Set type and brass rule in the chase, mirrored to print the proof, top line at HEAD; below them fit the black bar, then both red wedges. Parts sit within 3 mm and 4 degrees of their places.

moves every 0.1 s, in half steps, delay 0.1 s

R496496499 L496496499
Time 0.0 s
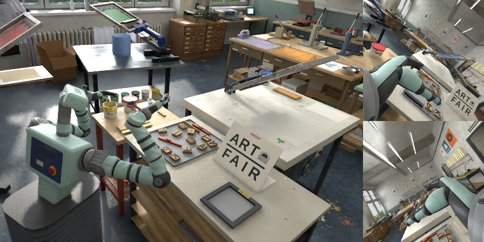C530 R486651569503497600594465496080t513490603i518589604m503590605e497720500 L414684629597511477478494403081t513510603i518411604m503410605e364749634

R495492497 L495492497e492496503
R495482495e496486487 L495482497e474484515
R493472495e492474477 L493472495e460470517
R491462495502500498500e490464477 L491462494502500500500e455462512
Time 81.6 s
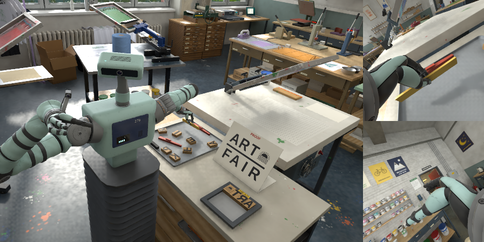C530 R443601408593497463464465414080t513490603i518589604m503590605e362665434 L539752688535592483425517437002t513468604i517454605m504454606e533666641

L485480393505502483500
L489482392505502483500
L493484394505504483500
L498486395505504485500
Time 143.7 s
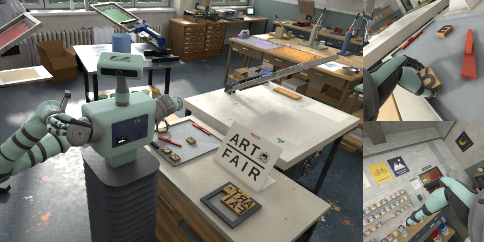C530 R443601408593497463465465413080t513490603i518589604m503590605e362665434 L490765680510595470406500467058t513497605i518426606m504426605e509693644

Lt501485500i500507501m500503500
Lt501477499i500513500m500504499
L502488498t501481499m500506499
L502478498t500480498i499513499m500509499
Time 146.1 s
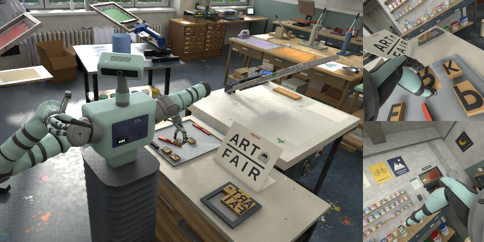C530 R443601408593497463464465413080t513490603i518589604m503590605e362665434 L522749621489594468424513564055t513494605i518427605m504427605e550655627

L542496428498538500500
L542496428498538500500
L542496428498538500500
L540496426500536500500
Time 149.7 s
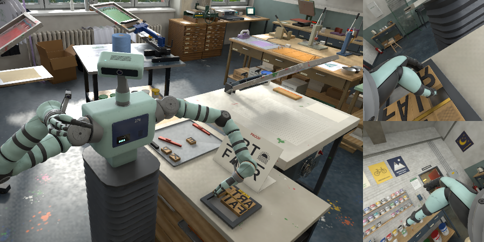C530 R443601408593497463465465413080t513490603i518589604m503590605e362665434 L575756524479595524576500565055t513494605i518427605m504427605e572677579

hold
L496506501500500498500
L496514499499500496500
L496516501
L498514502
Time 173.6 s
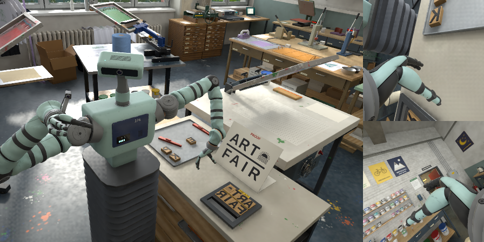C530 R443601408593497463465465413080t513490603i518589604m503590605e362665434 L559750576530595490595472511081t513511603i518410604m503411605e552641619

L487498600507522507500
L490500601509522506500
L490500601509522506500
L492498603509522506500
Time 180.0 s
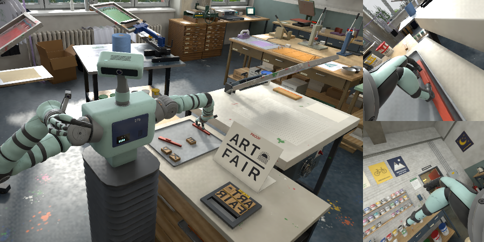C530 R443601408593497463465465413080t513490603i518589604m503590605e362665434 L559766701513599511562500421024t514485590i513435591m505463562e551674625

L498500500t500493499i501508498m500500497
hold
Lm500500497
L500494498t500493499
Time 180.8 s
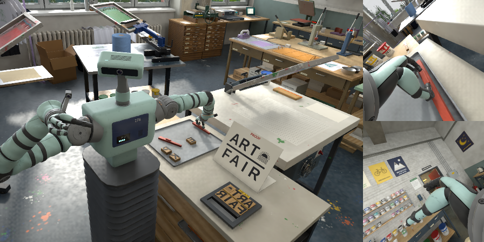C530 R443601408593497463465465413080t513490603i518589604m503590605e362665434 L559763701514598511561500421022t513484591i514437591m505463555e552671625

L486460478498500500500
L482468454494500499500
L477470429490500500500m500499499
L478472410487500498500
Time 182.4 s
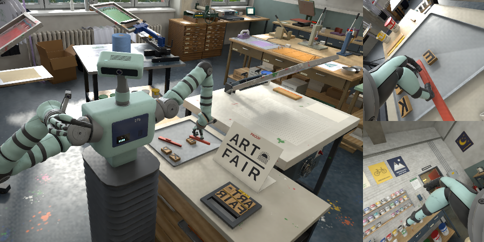C530 R443601408593497463464465413080t513490603i518589604m503590605e362665434 L550744627519597486561477424022t513484591i514437591m505462553e544625618

L505496400496498501500
L505498400
L507498401
L509498401
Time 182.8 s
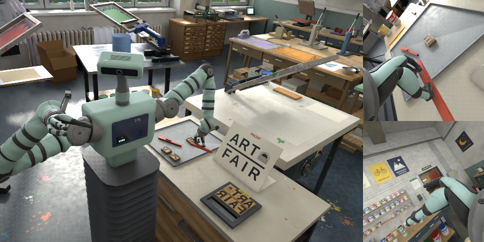C530 R443601408593497463465465413080t513490603i518589604m503590605e362665434 L552744601519597484561476425022t513484591i514437591m505462553e548630618

L509498401500500502500
L509500401502500502500
L511502401504498501500
L513502400504498501500
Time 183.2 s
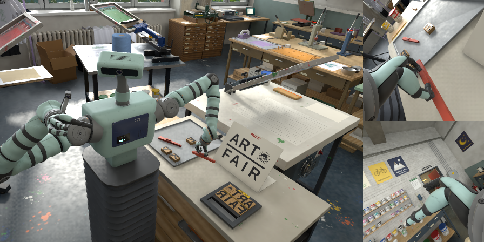C530 R443601408593497463465465413080t513490603i518589604m503590605e362665434 L554744582518597486562478425022t513484591i514437591m505462553e555640616

L513504400506500501500e550576450
L515506402507498503500
L517506402509498503500
L519508401509498503500
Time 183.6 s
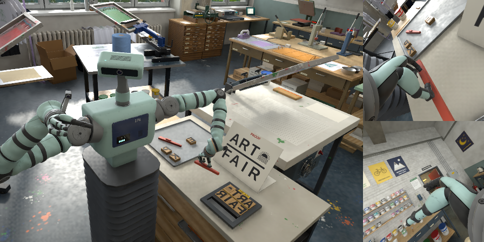C530 R443601408593497463465465413080t513490603i518589604m503590605e362665434 L558746557516598493563485424022t513484591i514437591m505462553e568662601

L521510401509500503500
L521512403511500502500
L524514404511498502500
L528516404511498502500
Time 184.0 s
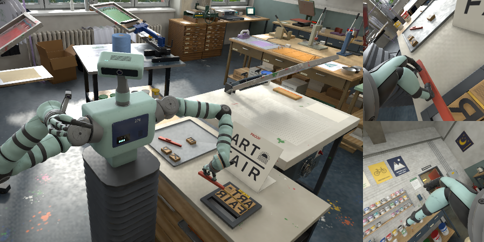C530 R443601407593497463465465413080t513490603i518589604m503590605e362665434 L562749537513599501564492424022t513484591i514437591m505462553e572671584

L530518403513500502500
L530520407513500502500
L532522415511500502500
L531524434507500503500
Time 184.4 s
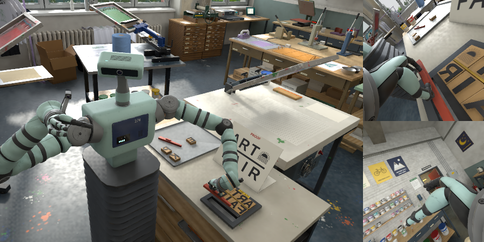C530 R443601407593497463464465413080t513490603i518589604m503590605e362665434 L569753516510599512565502424022t513484591i514437591m505462553e572678558

L527524459504502499500
L519518482502502498500
L510508498
hold
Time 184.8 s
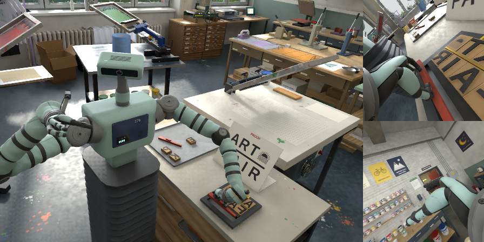C530 R443601407593497463465465413080t513490603i518589604m503590605e362665434 L574758507509598515565506424022t513484591i514437591m505462553e566682542

hold
hold
L500498502
hold
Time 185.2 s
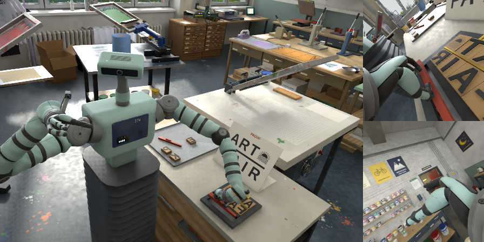C530 R443601407593497463465465413080t513490603i518589604m503590605e362665434 L574758507509598515565505424023t513484591i514437591m505462553e566682542

L502500502
L505504503
L503512504
L500516502
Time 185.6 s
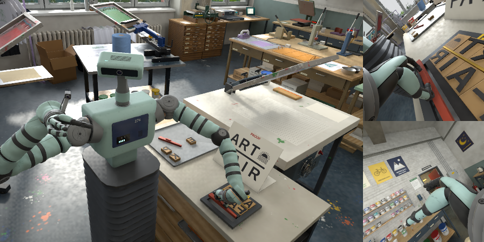C530 R443601407593497463465465413080t513490603i518589604m503590605e362665434 L575760507509598515565505424023t513484591i514437591m505462553e566682541

L500510502498498498500
L500504500
L502500500500500500500
L504500499
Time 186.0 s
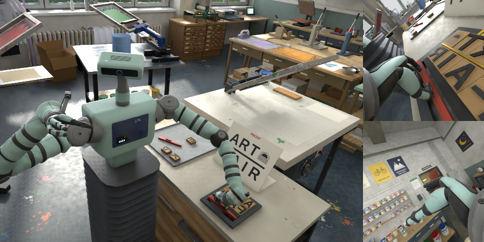C530 R443601407593497463465465413080t513490603i518589604m503590605e362665434 L575762507510598514565505424023t513484591i514437591m505462553e565685540

L502502500498500498500
L500506502495500497500
L501510504495500497500
L503512504
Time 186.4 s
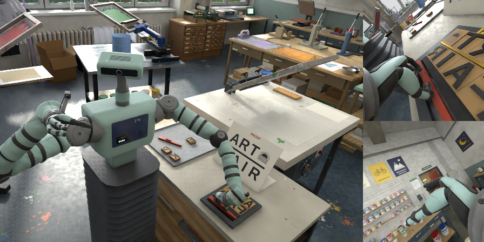C530 R443601408593497463465465413080t513490603i518589604m503590605e362665434 L575764507511599512565502424022t513484590i513436591m505462553e565686541

L503506506498500498500
L503502508
L503502508
L503500506
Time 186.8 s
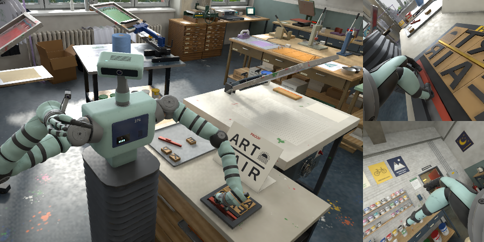C530 R443601407593497463465465413080t513490603i518589604m503590605e362665434 L576766508512599511565501424022t513484590i513436591m505462553e565686542

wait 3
Lt500497499i500504499
Lt500500501i500501500
Lt500501500i500499500
Lt500502500i500498500
Lt499502500i500498500
Lt500503500i500497500
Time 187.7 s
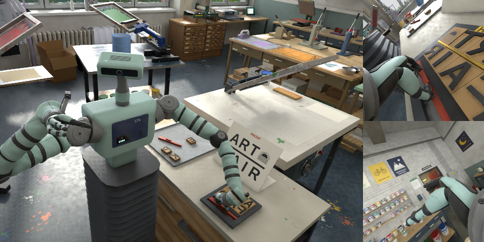C530 R443601407593497463465465413080t513490603i518589604m503590605e362665434 L576766508512599511565501424025t513486590i513434591m505462553e565686542

Lt499505501i499496500
hold
Lt499505500i500499500
hold
hold
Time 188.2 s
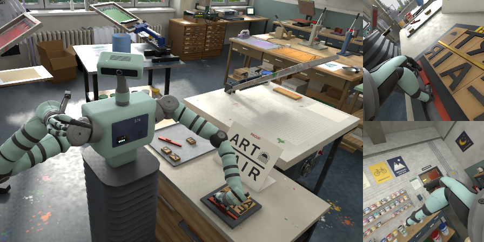C530 R443601408593497463465465413080t513490603i518589604m503590605e362665434 L576765508512599511565500424031t512489591i513431591m505462553e565686542

hold
L500502502500500500500
hold
L501500504
Lt500502499
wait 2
L500496502t501501499
L500488502
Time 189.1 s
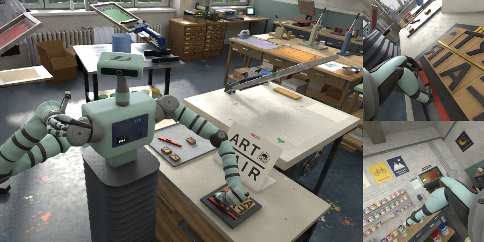C530 R443601407593497463465465413080t513490603i518589604m503590605e362665434 L576765508512599511565500424031t512490591i513431591m505462553e565686543

L500478502t501501500m500500502
L497472505m500500505
L491474516502500498500
L485476531504498497500m500500505
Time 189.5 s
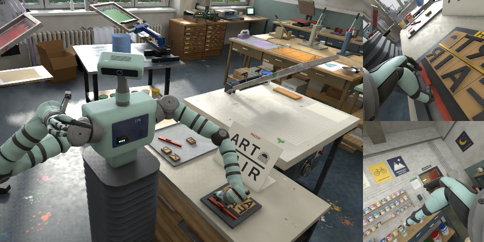C530 R443601407593497463465465413080t513490603i518589604m503590605e362665434 L576762508512599511565500424032t512491591i513431591m505463555e567683544

L471478554505496495500m500500504
L459480576507494493500m500501504
L453482590509494492500m500501503e517494582
L450484594509494492500
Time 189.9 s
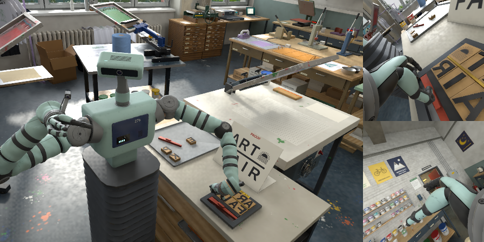C530 R443601407593497463465465413080t513490603i518589604m503590605e362665434 L570757519517597515567500426032t513491591i513431591m505463560e571680556

L450488596509494492500
L450488596509492494500
L448490597508492497500
L448492597508492497500
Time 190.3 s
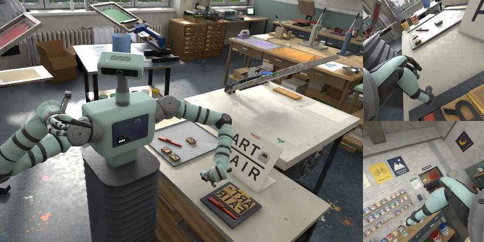C530 R443601408593497463465465413080t513490603i518589604m503590605e362665434 L560754540523595521570499429031t513491591i513431591m505464562e573678574

L448492599506492497500
L448492599504494499500
L450494596504494499500
L450496596502494500500
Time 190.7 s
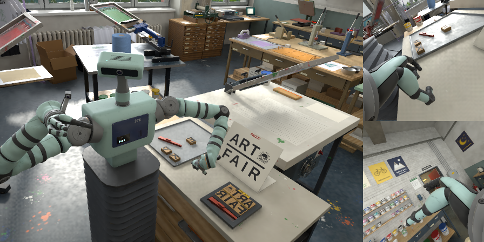C530 R443601408593497463465465413080t513490603i518589604m503590605e362665434 L548753562524594525574499433031t513491591i513431591m505464562e571674591

L450496596500492502500
L448496597499492504500
L448496599497494505500
L450496598497494505500
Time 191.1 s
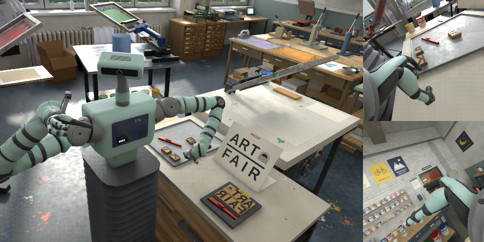C530 R443601408593497463465465413080t513490603i518589604m503590605e362665434 L537752583522594526577499436031t513491591i513431591m505464562e565667606

L450498596495494507500
L450498596491494508500
L452498596489492508500
L452500596490494510500
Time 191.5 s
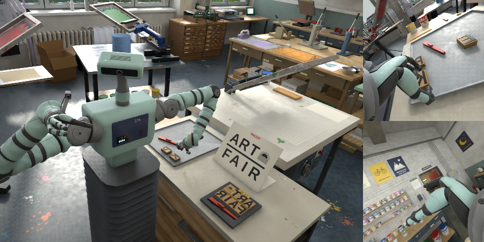C530 R443601408593497463465465413080t513490603i518589604m503590605e362665434 L526752605517596523580500440031t513491591i513431591m505464562e558655616

L452502596488494510500
L452504596486494511500
L452506596486494511500
L452508596486494511500
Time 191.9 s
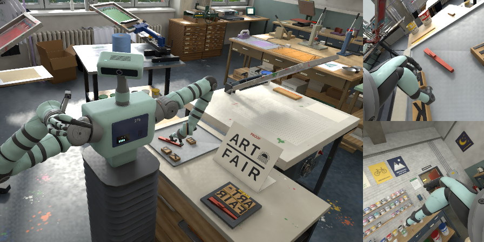C530 R443601408593497463465465413080t513490603i518589604m503590605e362665434 L514754626509599514583500444031t513491591i513431591m505464562e553645620

L455510589485494509500
L461512578485494509500
L471514556489496508500
L483514531
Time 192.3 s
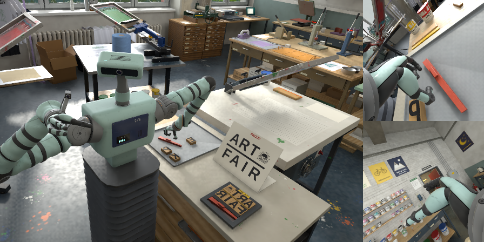C530 R443601408593497463465465413080t513490603i518589604m503590605e362665434 L503757647501600502586500448031t513491591i513431591m505464562e552649623

L492508514498500500500
hold
hold
hold
